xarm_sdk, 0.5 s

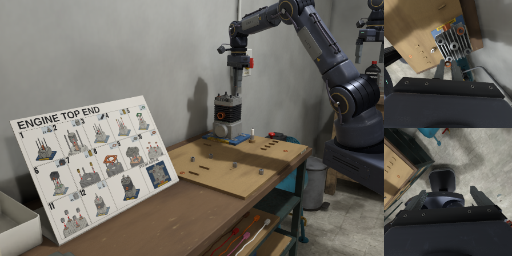R 341 -125 1209, 0 0 -100, 0 -100 0, 110. L 539 370 1105, -1 0 -100, 99 11 -1, 16. Base. Camera -724 959 1298, 92 -28 -27, -29 -96 0
right.set_servo_cartesian([340.8, -125.0, 1209.4, 179.9, 0.1, 0.0])
right.set_gripper_position(850)
left.set_servo_cartesian([538.6, 369.9, 1105.4, -179.6, -0.2, 96.2])
left.set_gripper_position(126)
base.move(0.0, 0.0, 0.0)

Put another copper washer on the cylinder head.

right.set_servo_cartesian([340.4, -124.9, 1209.5, 180.0, 0.1, 0.0])
left.set_servo_cartesian([544.5, 363.4, 1088.1, -179.7, -0.1, 96.2])
left.set_gripper_position(103)
